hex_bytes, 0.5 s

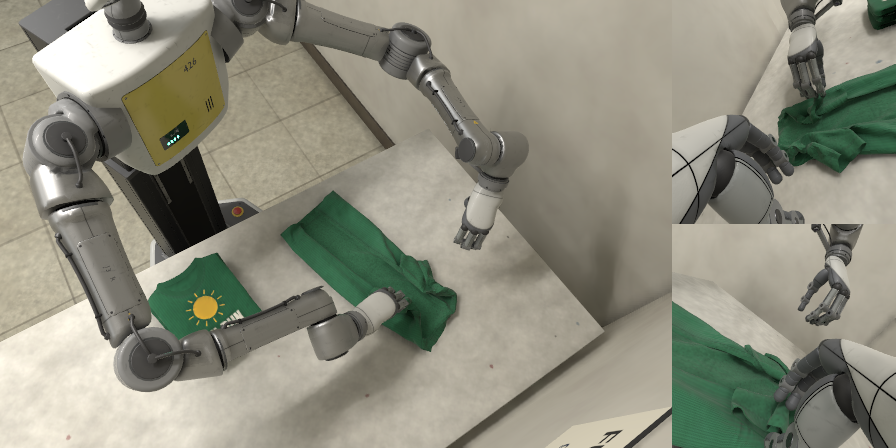R 149 1116 359, 27 94 21, 76 -34 56, 33, tips 15 26 134, 25 75 135, 6 75 135, -11 76 132. L 341 1023 525, 2 100 9, 27 -9 96, 38, tips 14 -24 134, 25 -77 136, 7 -78 135, -12 -78 131. Base. Camera 1165, 3 89 46, 100 -3 0

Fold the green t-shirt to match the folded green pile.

8037DB89F800800800AF08008008008008008008008008008008008007F88037FA800800800A38800800800800800800800800800800800800800800800
